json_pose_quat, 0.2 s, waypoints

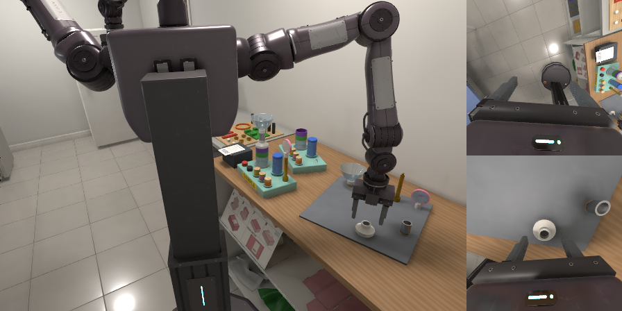R -71 -539 71, 0 1 -100, -56 -83 -1, 68. L 483 251 507, 0 0 -100, 0 -100 0, 110. Base. Camera -730 -56 662, 89 -9 -44, -12 -99 -5
{"right": {"position": [-0.071, -0.539, 0.071], "rotation": [0.003, -0.956, 0.293, 0.000], "gripper": 0.068}, "left": {"position": [0.483, 0.251, 0.507], "rotation": [0.000, 1.000, 0.000, 0.000], "gripper": 0.110}, "base": [0.000, 0.000, 0.000]}

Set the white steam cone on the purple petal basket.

{"right": {"position": [-0.073, -0.539, 0.062], "gripper": 0.044}, "left": {"rotation": [0.000, 1.000, 0.000, -0.001]}}
